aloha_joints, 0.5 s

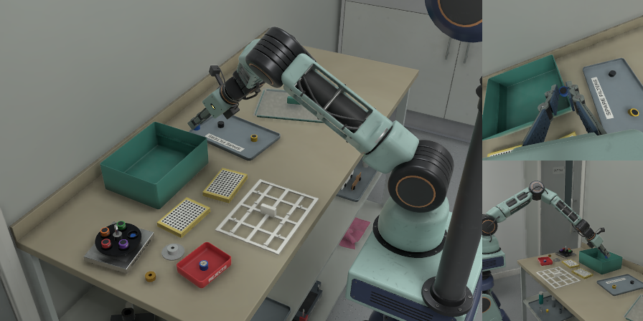R joints -5 56 -43 90 107 35 85, 728 -242 147, 69 -9 -71, -12 -99 1, 20. Torso joints 407. Base. Camera -130 913 1035, 43 -69 -59, -86 -51 -3
[-0.091, 0.980, -0.750, 1.577, 1.875, 0.618, 1.488, 0.15, 0.407, 0.000, 0.000, 0.000]

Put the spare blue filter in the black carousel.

[-0.291, 0.905, -0.722, 1.715, 1.971, 0.566, 1.368, 0.09, 0.408, 0.000, 0.000, 0.000]
